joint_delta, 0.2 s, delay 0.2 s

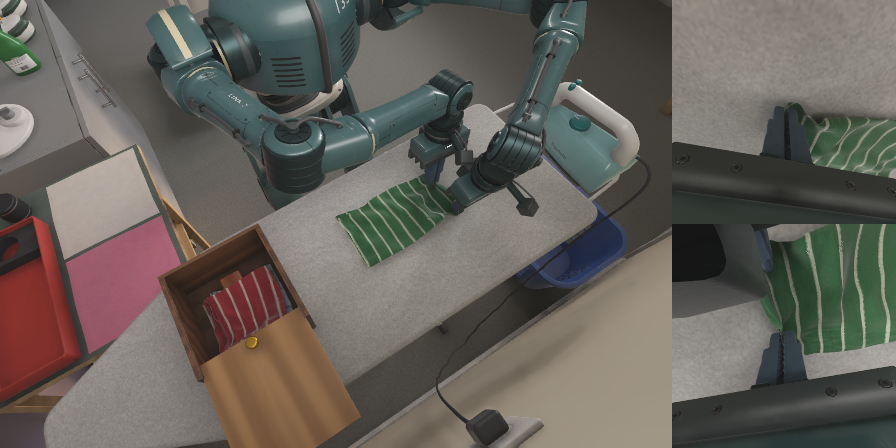R joints 96 -9 -100 88 -91 84 -82, 375 118 140, 15 -8 -99, -2 -100 8, 3. L joints 98 32 -106 92 107 -80 -124, 458 123 140, -16 -7 -98, -1 -100 7, 3. Torso joints 355. Base. Camera 660 -254 813, -40 19 -90, 52 85 -6

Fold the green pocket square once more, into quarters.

R559608551610546540501497 L553418534457557449540503 B500500500
